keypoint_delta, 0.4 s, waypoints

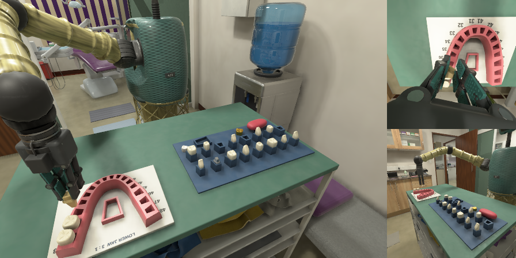R -303 355 309, -1 100 0, 99 1 12, 18. Base. Camera 478, -1 54 84, 100 2 0

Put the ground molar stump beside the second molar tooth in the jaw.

R499536501508500500494500498 B500500500
